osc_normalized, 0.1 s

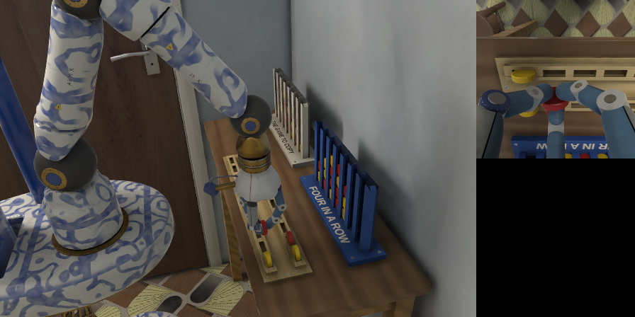R 411 -91 837, 1 0 -100, 50 87 0, 9, tips 0 -12 145, 10 3 144, -12 8 146. Base. Camera 287 -728 1425, 12 83 -54, 98 -20 -9

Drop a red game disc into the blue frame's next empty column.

[0.051, -0.006, 0.125, 0.000, 0.000, 0.000, 1.00, 0.000, 0.000, 0.000, 0.000, 0.000, 0.000, 0.000, 0.000, 0.000, 0.000, 0.000, 0.000]
